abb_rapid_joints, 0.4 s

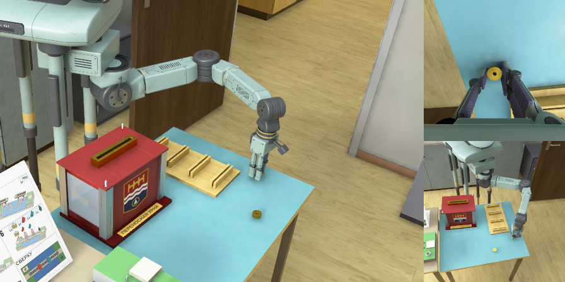R joints -42 97 88 96 83 92 -23, 754 -54 780, 0 0 -100, -51 -86 0, 27. Torso joints 549. Base. Camera 675 -1481 1795, -5 84 -54, 99 13 11
MoveAbsJ [-42.5,96.7,87.6,95.8,82.9,91.7,-22.9], vmax, fine, tool0;
g_MoveTo 27.5;
Set_torso [548.7];
Set_base [0.0,0.0,0.0];

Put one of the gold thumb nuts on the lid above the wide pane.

MoveAbsJ [-42.5,96.8,87.6,95.8,82.8,91.7,-22.9], vmax, fine, tool0;
g_MoveTo 0.1;
